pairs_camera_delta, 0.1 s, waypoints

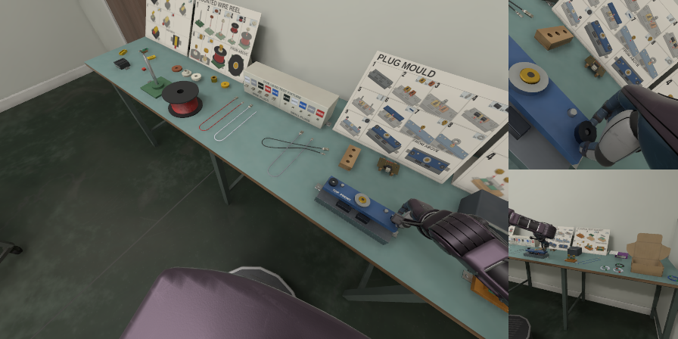R 401 138 539, 0 55 84, 52 -72 47, 10, tips 10 24 104, 12 55 105, 6 38 53, -9 36 47, -18 35 43. Base. Camera 600, 0 -55 -83

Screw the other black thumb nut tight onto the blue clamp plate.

position x=-3 y=+0 z=+1 rotation rx=-0.1 ry=+0.5 rz=+0.9 grip=-10 thumb thumb_x=+11 thumb_y=+21 thumb_z=-8 index index_x=+3 index_y=-20 index_z=-7 middle middle_x=+0 middle_y=+0 middle_z=+0 ring ring_x=+0 ring_y=+0 ring_z=+0 little little_x=+1 little_y=-1 little_z=+1 | base forward=+0 left=+0 turn_left=+0.0
